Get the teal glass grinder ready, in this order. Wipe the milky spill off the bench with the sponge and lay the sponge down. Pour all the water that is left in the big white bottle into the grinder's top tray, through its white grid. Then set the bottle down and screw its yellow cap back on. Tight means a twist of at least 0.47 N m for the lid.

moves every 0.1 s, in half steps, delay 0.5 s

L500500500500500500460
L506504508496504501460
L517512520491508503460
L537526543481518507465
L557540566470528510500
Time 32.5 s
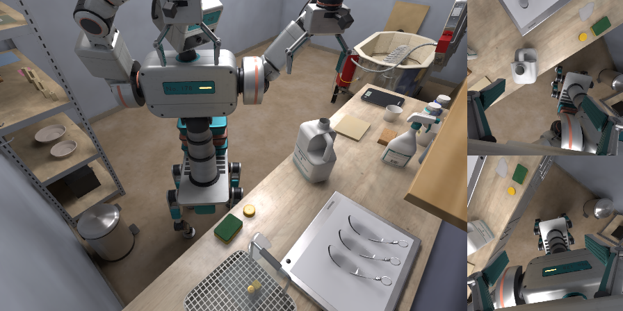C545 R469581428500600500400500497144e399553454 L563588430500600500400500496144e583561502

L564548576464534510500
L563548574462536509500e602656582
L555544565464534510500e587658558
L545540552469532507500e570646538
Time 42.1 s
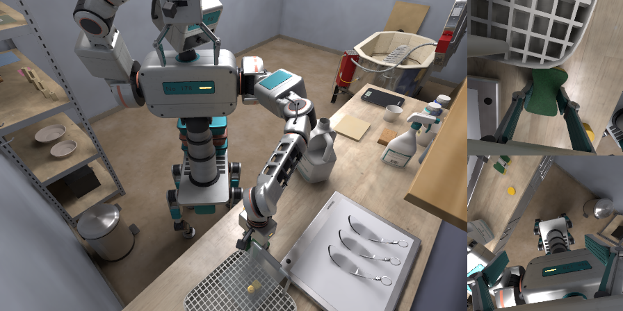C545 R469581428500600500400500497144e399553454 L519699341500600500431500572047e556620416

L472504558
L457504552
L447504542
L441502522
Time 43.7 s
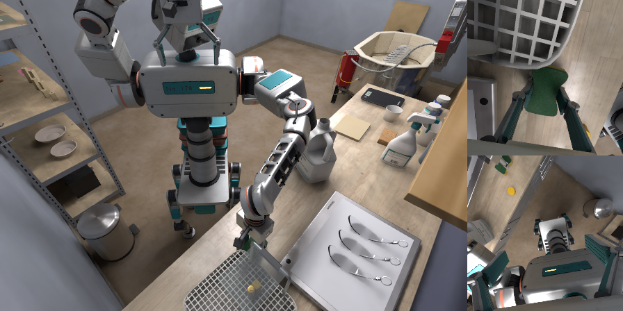C545 R469581428500600500400500497144e399553454 L518699341500600500431500572047e555621416

L499504558
L475502559
L460504555
L447504542
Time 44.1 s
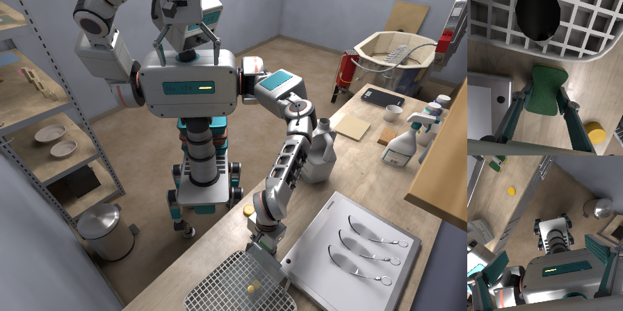C545 R469581428500600500400500497144e399553454 L526700341500600500431500572047e560621417

L441504530
L437502506
L443496489
L457478483502498501500
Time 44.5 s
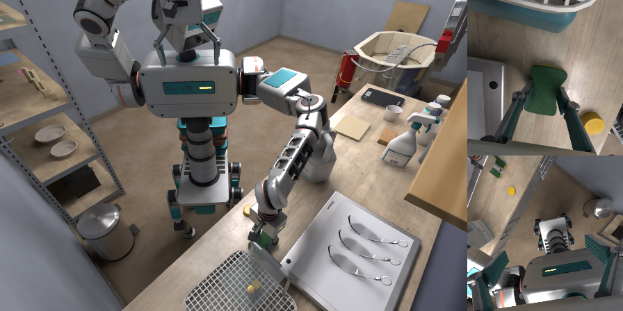C545 R469581428500600500400500497144e399554454 L525699348500600499430501572047e566619420

L466458494502496501500
L448456519500490500500
L422468543500484500500
L405490556500482500500
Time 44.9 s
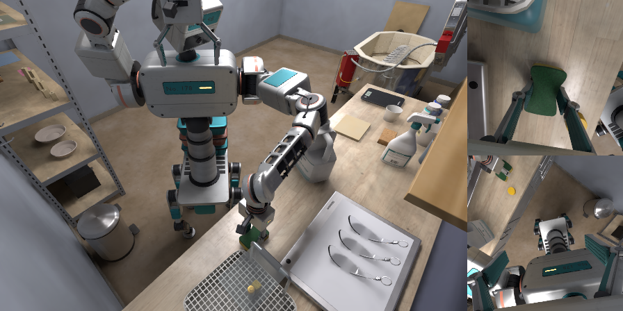C545 R469581428500600500400500497144e399553454 L516699352500600499430501572047e564618419

L408508555500484500500
L436526539500488500500
L466538523e490516493
L487534509e497514497
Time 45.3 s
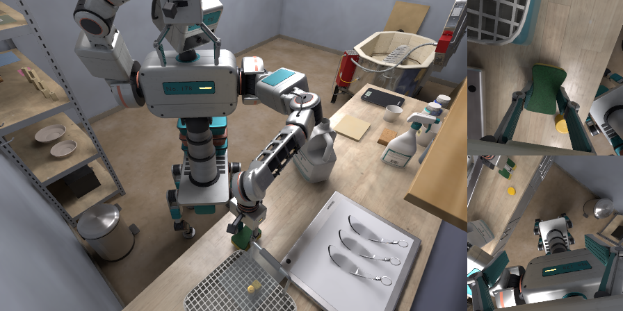C545 R469581428500600500400500497144e399553454 L508694353500600500427500569047e560615418

L495522503501500503500e499508497
L498508499
hold
hold
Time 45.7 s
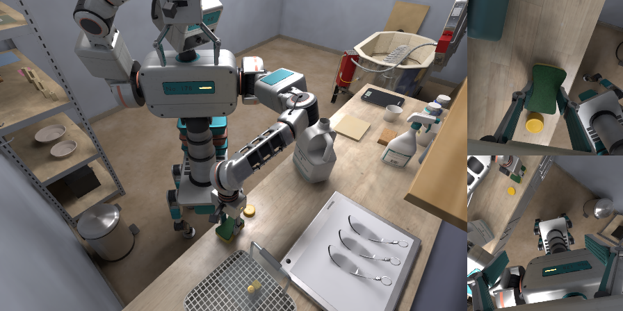C545 R469581428500600500400500497144e399553454 L496696361501600499422501563047e557616417

hold
R503508497505506497500 L500502500500500500540
R509516492510514495500 L500502500500500500540
R519530487518526489500 L500502500500500500540
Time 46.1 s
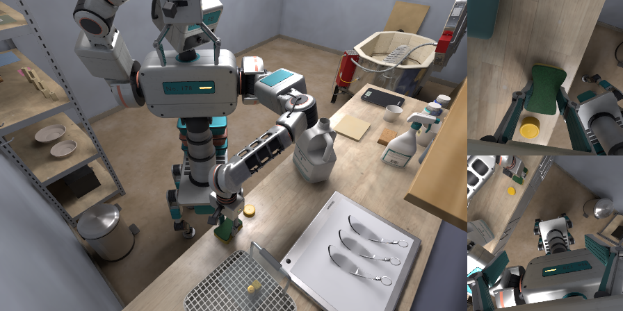C545 R469581428500600500400500497144e398553454 L496699361500600500422500563047e557617417

R527544481527536487500 L500498500500500500540
R534556479536550486500 L501478498500500500525
R539564476544560486500 L502452501
R543568478549568490500 L506416500498504499500
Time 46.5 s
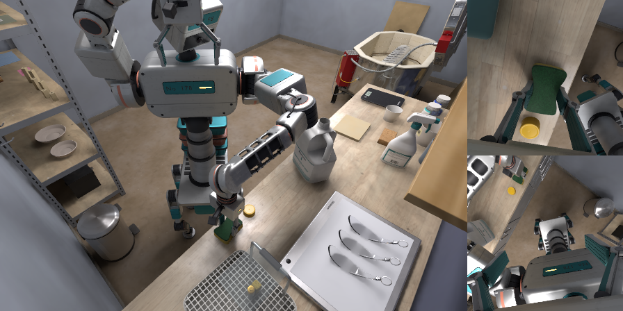C545 R469581428501600501400501498144e398553454 L496699361500600500422500563047e557617417

R543570478554572494500 L511390504494510500489
R543572482556574501500 L529388509485524502500
R544572486557576505500 L547400517475540501500
R544570486557578511500 L568416523464558501500
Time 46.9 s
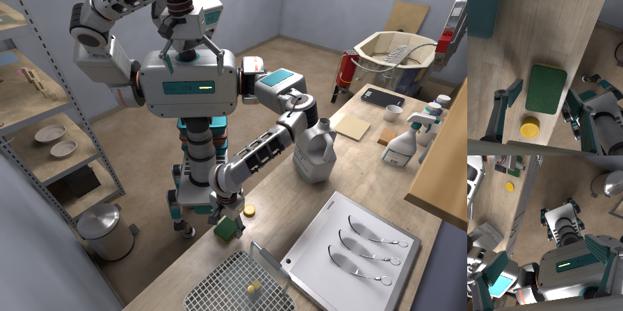C545 R475590425511598517403506524144e396561441 L496696361500600500422500563092e557615417

R543570488558578516500 L582422527458570502500
R541568488559576520500 L591424530452578500500
R540566492560574523500e479574454 L594424533451580497500
R538564491559574527500e478566462 L598426536450580493500
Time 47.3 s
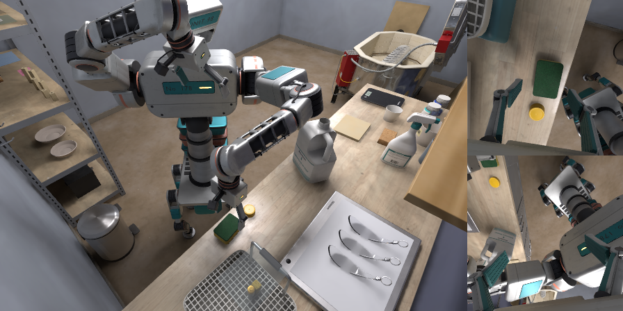C545 R481601421524589539421495561144e394574427 L499680362499600493429504571080e563606422

R536564490558574528500e475562465 L597428538449580488500
R536564492558572530500e474558469 L598430541450578485500
R538562493560572531500 L598432541450578480500
R535562494559570533500 L596434540452572479500
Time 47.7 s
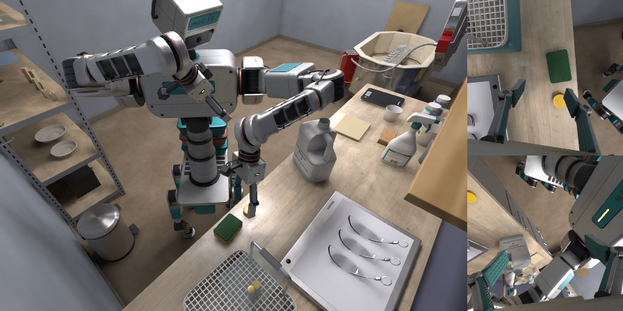C545 R488612419535577553454465581144e391587418 L513667366490595469463525589081e585603438

R535562494561570533500 L592440541453568477500
R535560494561570533500 L588444542455564476500
R533560494561570533500 L585448543458560474500
R533558494561570532500 L583450544460556473500
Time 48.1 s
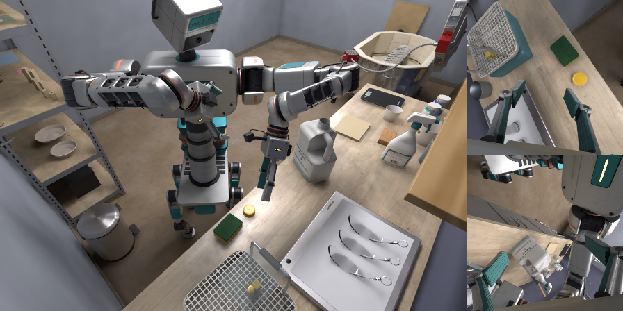C545 R493621418545566559489438578144e389595414 L527657371480586452499549587081e601607455

R534558492562570530500 L580452546463552472500
R534556492563570528500 L579454548463550470500
R532556491563570526500 L580456552464548468500
R532556491564570522500e467512498 L579458556464548466500
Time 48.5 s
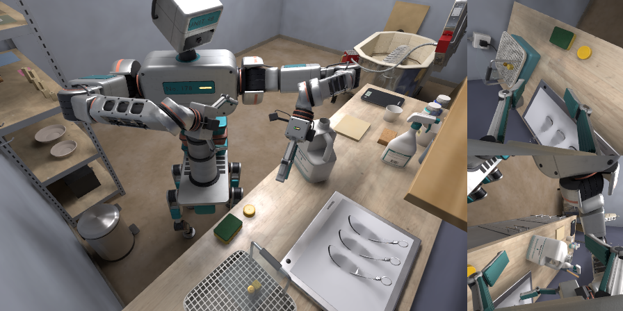C545 R500632417559554559532416544144e383605409 L544646379468573440540568561081e615620482

R532556491565570520500e469512499 L579460562465548464500
R531556489566570516500e473514498 L579462568468546461500e496550560
R531554487567570512500e476522497 L581462575469546459500e494548553
R529554486570570505500e480536492 L580464586472544454500e493544542
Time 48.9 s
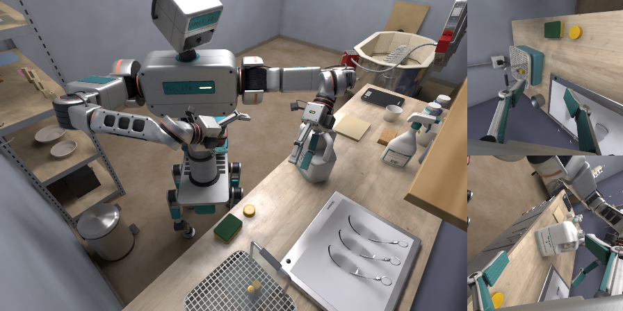C545 R505641416573545551554416497144e377610408 L557639386461565435564570531081e618629497

R530552484570570498500 L579466596476544451500
R529552482568570492500 L576468607482544449500
R529552480567568487500 L572470621487542446500
R528552477565566478500 L564476631496538444500
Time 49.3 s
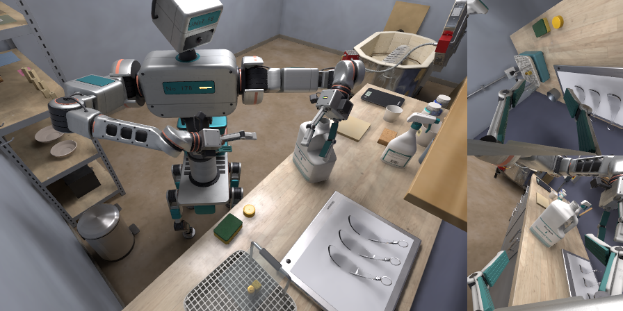C545 R511650414586537536551432448144e373612408 L570632396457561434582558500081e618637508

R529550475561562471500 L556480639504536445500
R522544475554554467500 L542484641514532448500e498484520
R518536476544546466500e514720544 L533488638520528454500e499476516
R513526479532536470500e516678551 L520492617522520463500
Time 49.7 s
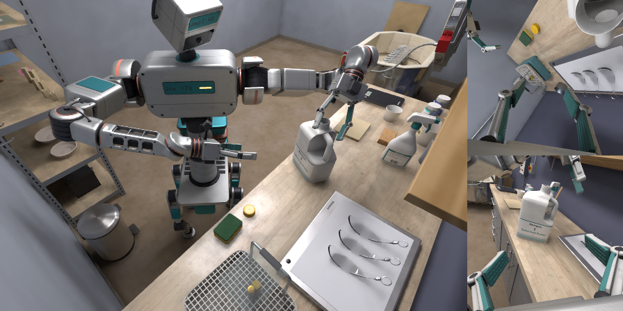C545 R515657412595526515526455415144e371619407 L581627410457563435590536476081e617642514

R509518484522526477500e517634547 L511496591521514473500
L504498554515508484500
L501500525
R501500496501502496500 L500500506
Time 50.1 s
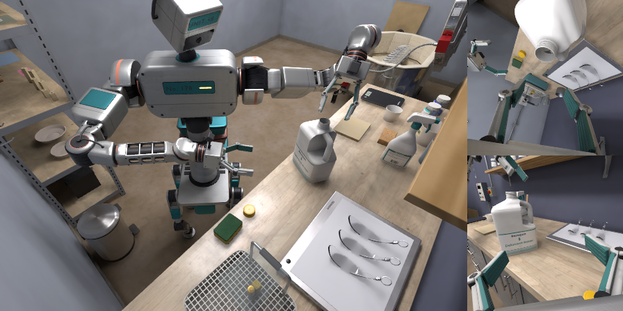C545 R520666408599508487488489401144e371656409 L591624435467576444590507456081e616642520

hold
R502500501
hold
L497512495
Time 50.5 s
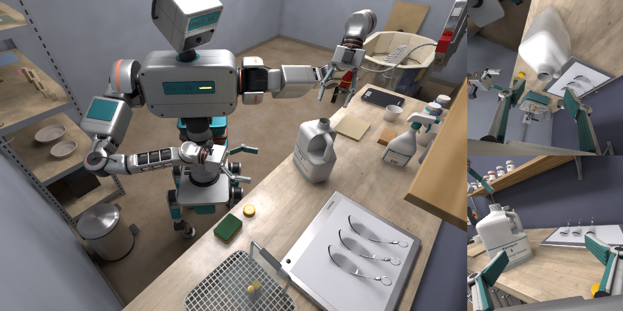C545 R521668406597501476476500403144e373672414 L593623447474584453587500451081e615639523

L493530487501498498500
L486552479
L480566471500498500500
L479568466
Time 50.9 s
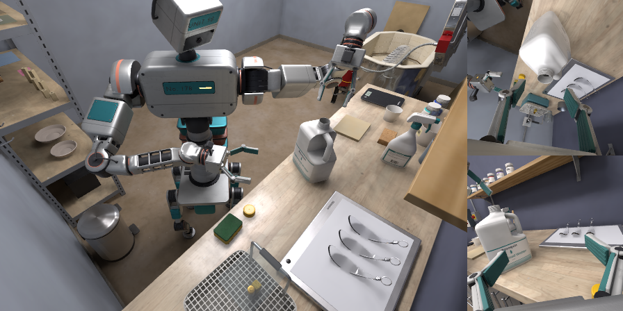C545 R521668406597500476476500403144e373673415 L593623447474585454587500451081e615639523

L481566467
L485550472
L491532482
hold
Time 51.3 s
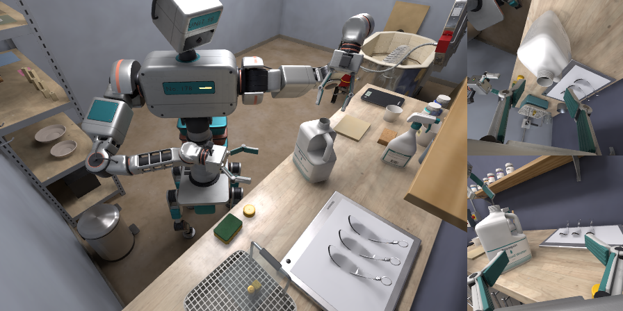C545 R521668406597500476476500403144e373673415 L591630444475585454588500452081e615642524

hold
L500500500500500500460
L500500500500500500460
L500500500500500500460
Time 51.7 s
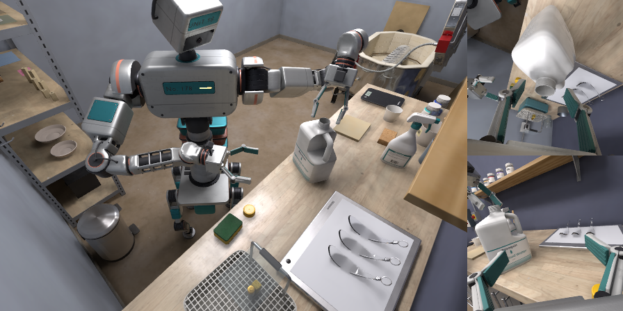C545 R521668406597500476476500403144e373673415 L588638440475585454588500452081e614645525

hold
L499500502500500500460
L500500500500500500460
L499500502500500500490
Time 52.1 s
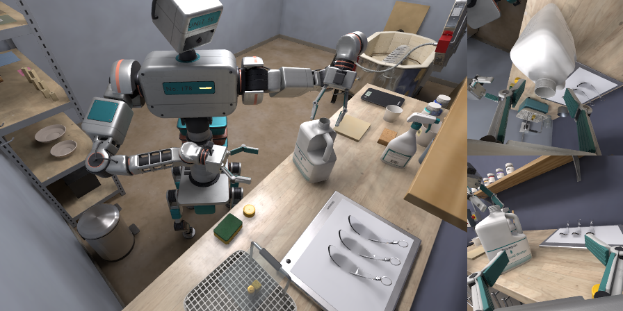C545 R521668406597500476476500403144e373673415 L588639439475585454588500452081e614646526

L500500500500500500490
L500490500500500500490
L500474500
L500456500
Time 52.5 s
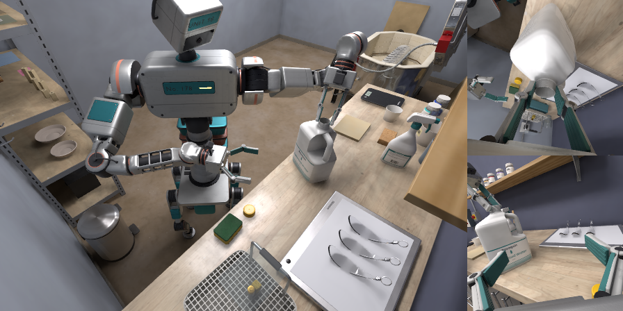C545 R521668406597500476476500403144e373673415 L588639439475585453588500452040e614646526

L498442499
L497446501
L499462502
hold
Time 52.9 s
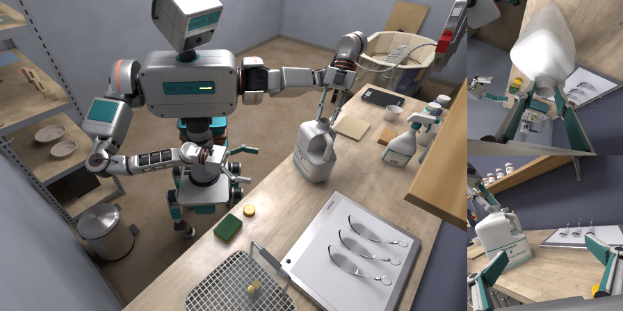C545 R521668406597500476476500403144e373673415 L588639439475585454588500452040e614646526

hold
hold
hold
L490496491500492500500
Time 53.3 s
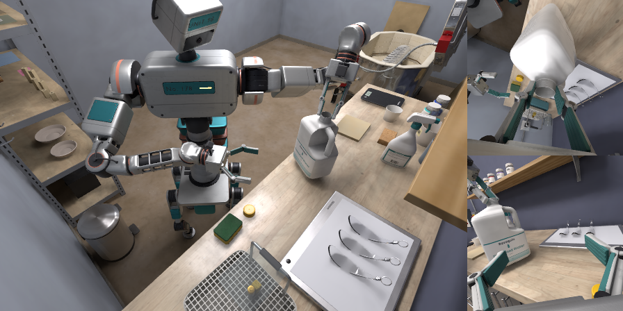C545 R521668406597500476476500403144e373673415 L588631439475585454588500452040e616640521

L481492480500484500500
L466490462500472500500
L453486448500462500500
L446486439500456500500
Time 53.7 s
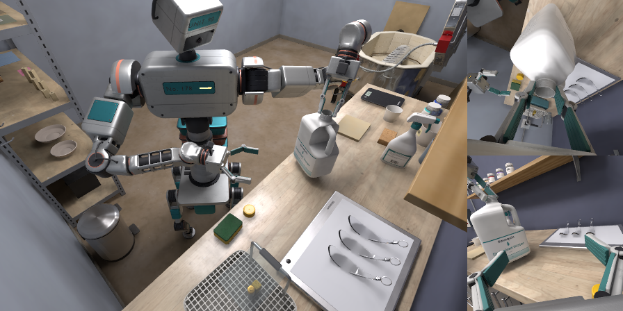C545 R521668406597500476476500403144e373673415 L588630439475585454588500452040e616640521

L440486436498452499500
L440490436498450499500
L441492434498450499500
L441494434500450500500
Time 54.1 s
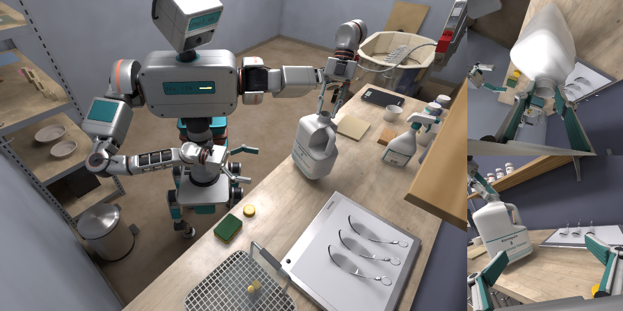C545 R521668406597500476476500403144e373673415 L584629434481585451593500464040e617638517

L441496434500452500500
L441498434500452500500e485428393
L439500433499452497500e478426389
L441502434499450497500e468424386
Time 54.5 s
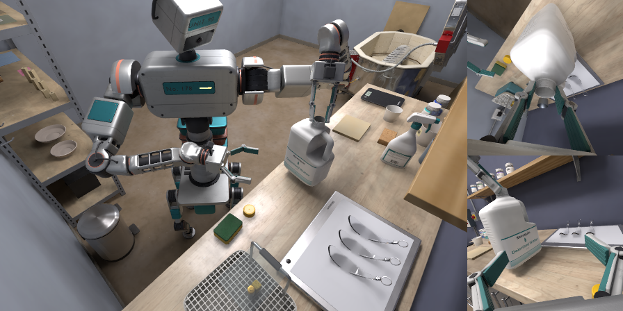C545 R521668406597500476476500403144e373673415 L576628425493585447599500487040e618632508

L441504434501450498500e459428381
L440510436500452500500e453434387
L446516439500456500500e452438404
L459532456498468499500e466462435
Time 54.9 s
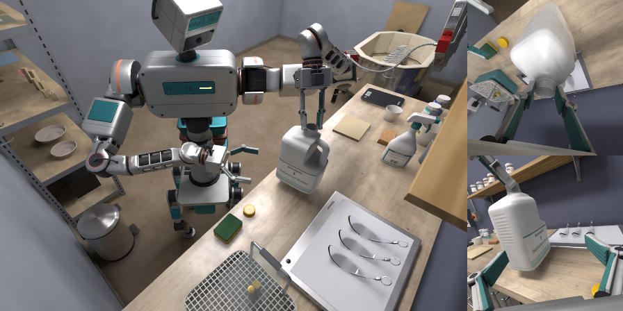C545 R521668406597500476476500403144e373673415 L566628414507585448599501514040e617622492

L477546474499480497500
L490548491
L498542499
L499524502502500501500
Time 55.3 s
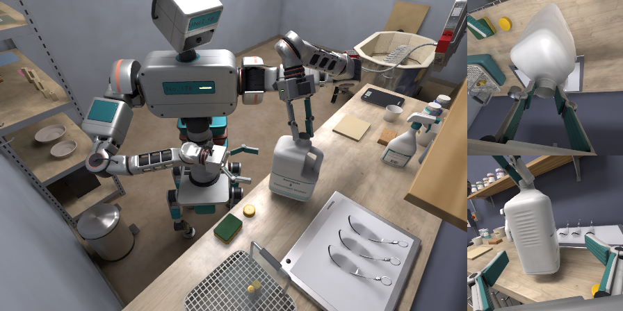C545 R521668406597500476476500403144e373673415 L555630402523585453590500544040e609608470

hold
hold
L499498502
hold
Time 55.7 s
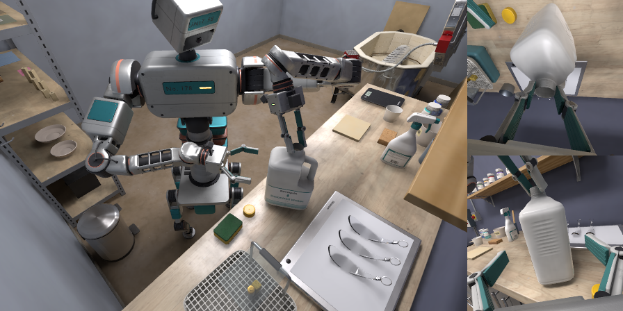C545 R521668406597500476476500403144e373673415 L552637399528584454586500552040e606607465

hold
R516500495 L500502500500500500540
R537500488500498500500
R562500482500496500500
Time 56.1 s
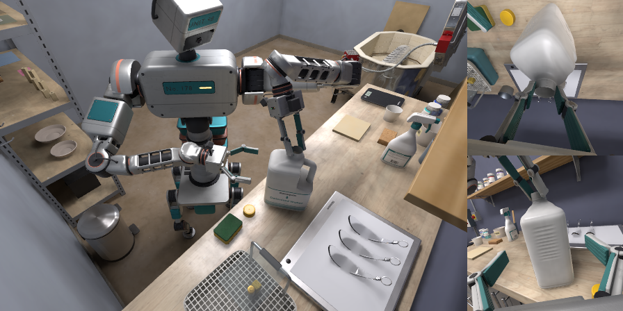C545 R521668406597500476476500403144e373673415 L552639399527585455586500552040e607609465

R576500477500494500500 L501500503
R582500479 L495484509
R581500481 L488464519e494470506
R581500483 L479432533e486446512
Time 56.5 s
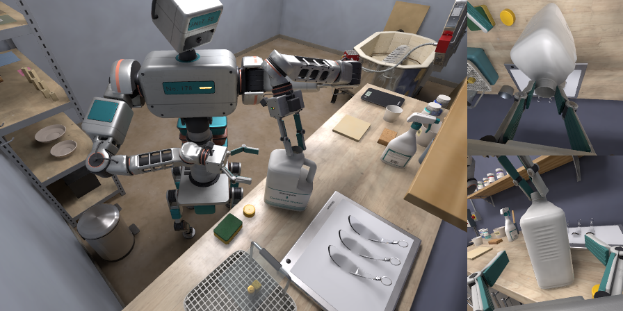C545 R523668405597500477477500403144e375673415 L552639399527585454586500552061e607609465

R578500484 L477408541e481426521
R573500487 L491390535e478420531
R562498488500502500460 L509384519
R542500492500502500460 L524400505
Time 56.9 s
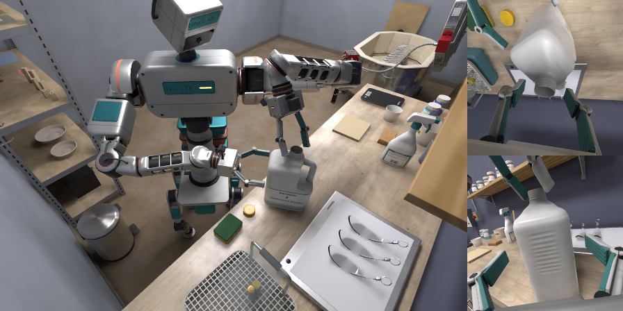C545 R535668402598500479479500402144e387672414 L552637400527585455586500552081e606607465

R522500496499502502460 L528422496
R507500498499500502460 L521452494
R500500500500500500460
R500500500500500500490
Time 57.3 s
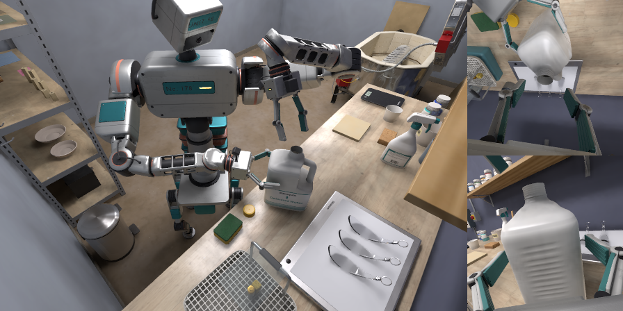C545 R547668399598499479479500402144e399671415 L550622405527585454586500552081e603596469

R499498502500500500490
R499488502500500500490
R499474502
R500456500
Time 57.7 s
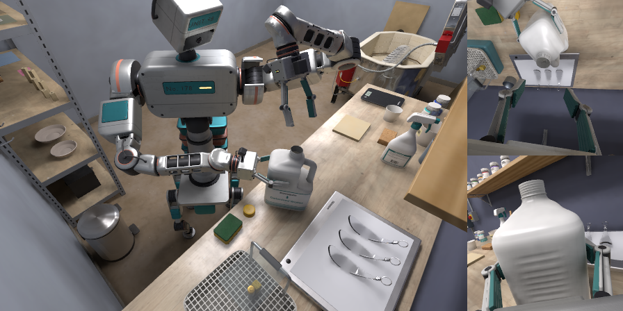C545 R550668398598500479479500402117e402671415 L553611405527585455586500551081e602591472

R500442500
R500442500
R499448502e501456484
R500464500
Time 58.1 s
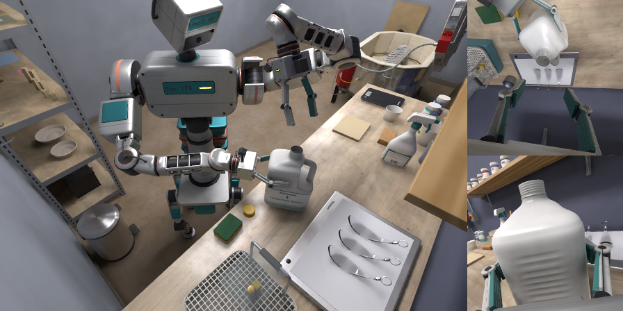C545 R550668399598500479479500402117e401670415 L554611405527585455586500552081e602591472

hold
R500490500499500497500
hold
hold
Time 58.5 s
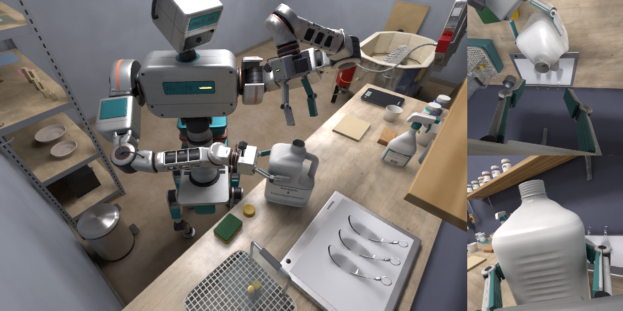C545 R550659399598501479479500402117e401662412 L554611405527585455586500552081e602591472

hold
hold
R491496503498506499500
R481494507494516500500
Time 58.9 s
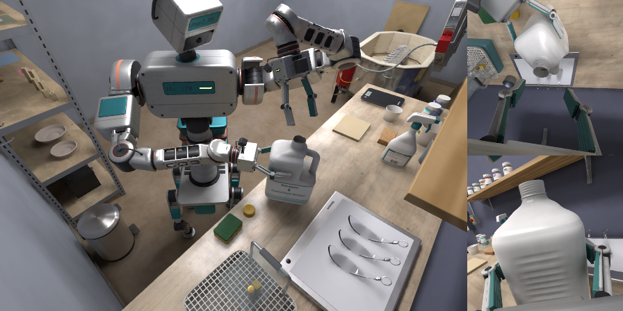C545 R550657398598500479479500402117e402660411 L554611405527585455586500552081e602591472

R465490510489526503500
R452488512484536504500
R441486507479540506500e489524507
R435488501477542507500e491526508
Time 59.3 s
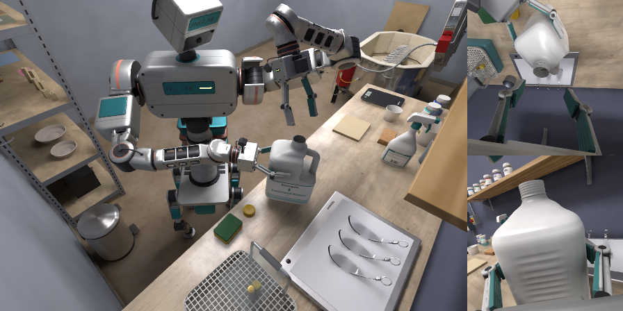C545 R550657399598500478478500402117e401660411 L554611405527585455586500552081e602591472

R430488491476542509500
R428490484476542509500
R424490476476540511500
R422490469476540516500e493522508
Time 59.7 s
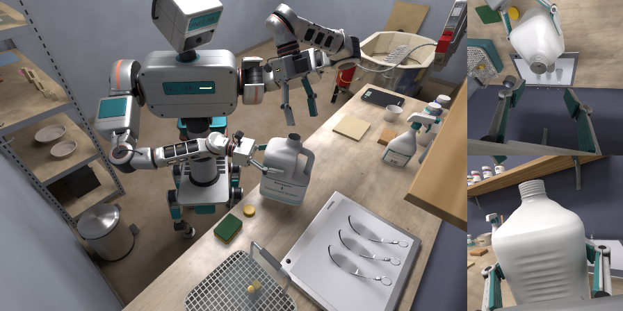C545 R545656400594501465465493407117e400662411 L554611405527585455586500552081e602591472

R420492461476540518500e490514505
R418494454475540520500e489512503
R417498445476540522500e485512502
R412498439476540524500e481510500 L500502500500500500497
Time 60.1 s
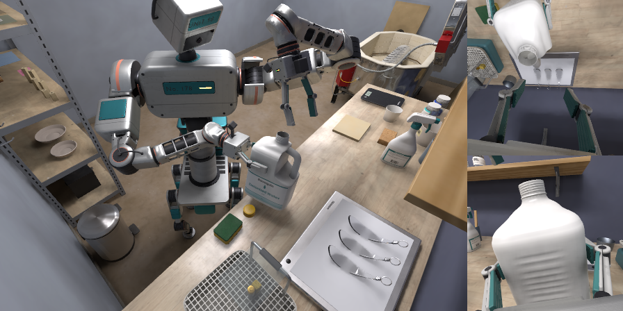C545 R532655399581500441443477421117e399667413 L554611405527585455586500552081e602591472

R411498430478538525500e477506499 L497508497500500508500
R410498426479538527500e474502496 L492518493499502516500
R412498420480536530500e470498495 L483538486498502533500
R411500414482536532500e469492492 L475556480499502550500
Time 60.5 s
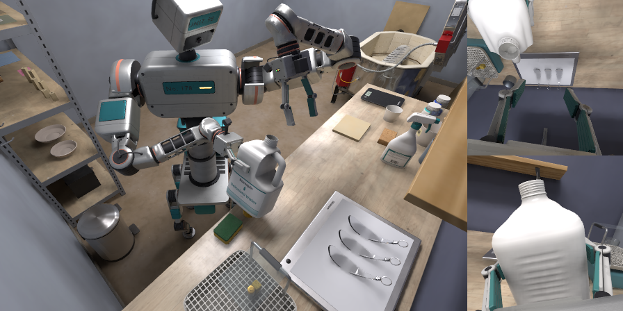C545 R521654393569501427433463436117e398669414 L554611405527585455586500552081e602591472

R411500410482536532500e468486490 L461580471502502568500
R410502405483536535500e466480487 L449598463506500581500
R410502399485534535500e466476487 L436612457514496584500
R411502395486534538500e467470486 L428618455521490582500
